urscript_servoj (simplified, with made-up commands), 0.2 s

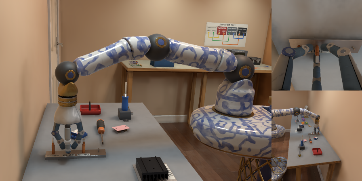R joints -6 72 32 44 -32 71 -132, 672 182 35, -1 -1 -100, -94 34 0, 22, tips 0 -19 147, 17 10 147, -16 9 147. Torso joints 536. Base. Camera 485 1044 458, -3 -97 -25, -100 2 5
servoj([-0.1000, 1.2644, 0.5502, 0.7599, -0.5634, 1.2312, -2.3044])
rq_move(215)
set_thumb([0.000, -0.019, 0.147])
set_index([0.017, 0.010, 0.147])
set_middle([-0.016, 0.009, 0.147])
set_torso([0.536])
set_base([0.000, 0.000, 0.0000])

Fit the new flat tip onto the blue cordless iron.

rq_move(232)
set_thumb([0.000, -0.014, 0.147])
set_index([0.012, 0.007, 0.147])
set_middle([-0.012, 0.007, 0.147])
